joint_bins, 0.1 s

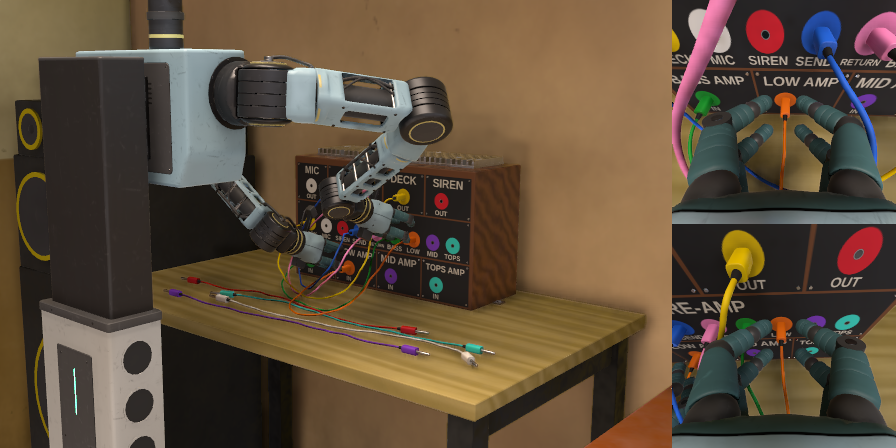R joints 87 36 -128 114 -2 -74 -149, 554 -142 166, 91 -2 -42, -2 -100 0, 24, tips 19 -20 131, 19 20 131, -19 20 131, -19 -21 131. L joints 69 15 -123 90 -5 -76 -146, 549 51 76, 91 2 -41, 2 -100 0, 24, tips 19 20 131, 19 -20 131, -19 -20 131, -19 20 131. Torso joints 781. Base. Camera -915 -1268 511, 73 66 -18, 67 -75 0

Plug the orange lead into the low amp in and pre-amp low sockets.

128 126 134 133 145 116 128 55 128 128 128 128 128 128 128 128 128 128 128 128 132 127 128 144 136 110 128 55 128 128 128 128 128 128 128 128 128 128 128 128 128 128 128 128
